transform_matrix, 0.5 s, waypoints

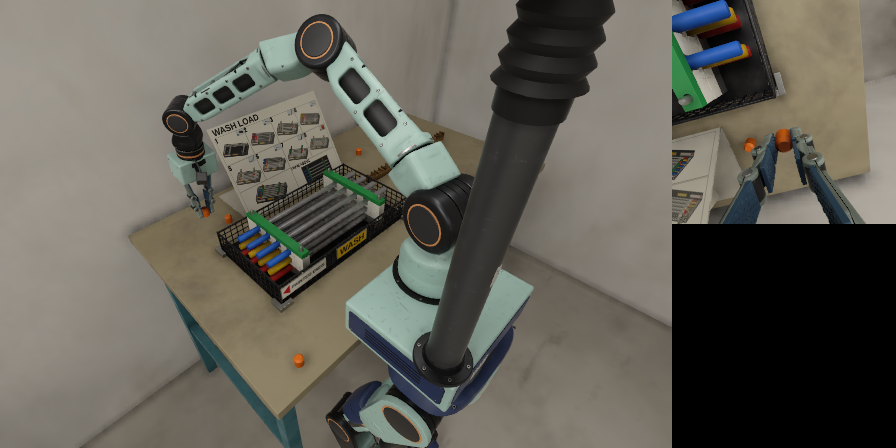R 639 162 137, 15 0 -99, -1 100 0, 20. Base. Camera -178 450 752, 55 -52 -65, -70 -71 -1
matrix: -0.989 -0.009 0.150 0.639 -0.009 1.000 0.001 0.162 -0.150 0.000 -0.989 0.137; gripper: 0.020
base: 0.000 0.000 0.000

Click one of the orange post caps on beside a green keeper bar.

matrix: -0.990 -0.009 0.138 0.571 -0.009 1.000 0.000 0.074 -0.138 -0.001 -0.990 0.163; gripper: 0.000
